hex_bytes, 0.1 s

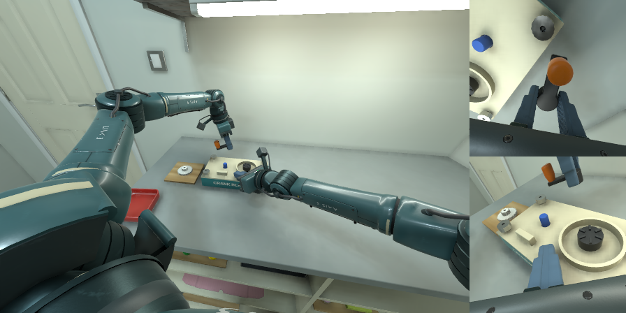R 11 376 445, -58 43 70, 77 2 63, 0. L -26 345 610, 24 97 6, -25 0 97, 27. Base. Head 39 34. Camera 441, 0 55 83, 100 0 0

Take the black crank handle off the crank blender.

800800800800800800FF382E83C8EF7E57E47B5FFD800800800800800
